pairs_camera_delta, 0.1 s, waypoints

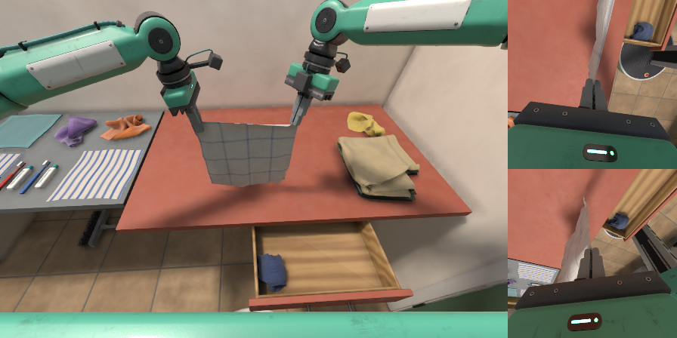R 109 -128 528, -24 78 57, 65 57 -50, 2. L -143 -111 532, 17 65 74, 2 75 -66, 2. Base. Head 0 48. Camera 1444, 0 -67 -75

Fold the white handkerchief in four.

R: position x=+1 y=+8 z=-6 rotation rx=+0.0 ry=+0.1 rz=-0.1 grip=+2 | L: position x=+0 y=+8 z=-6 rotation rx=+0.1 ry=+0.1 rz=-0.2 grip=-2 | base forward=+0 left=+0 turn_left=+0.0 | head pan=-0.9 tilt=+0.0
